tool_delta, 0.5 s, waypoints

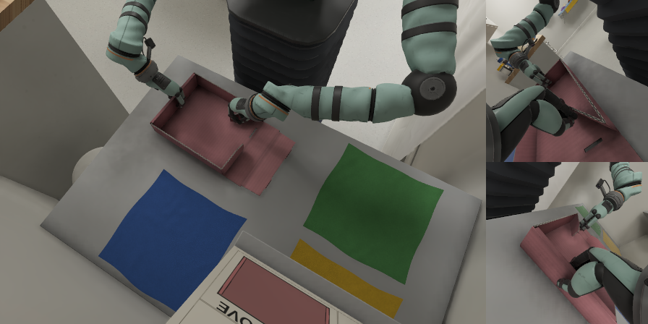R -219 771 494, 0 100 0, 86 -1 -51, 3, tips 13 33 103, 17 49 105, 4 49 105. L -25 754 422, 0 100 0, 88 0 -47, 0, tips 9 -36 101, 18 -39 105, 2 -41 105. Base. Camera 1598, -3 93 36, 100 3 0

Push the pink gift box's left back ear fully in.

R500500502500500500497t505529483i500478489m500489495 L484530500500500500501t500498500i500501500m500501500 B500500500
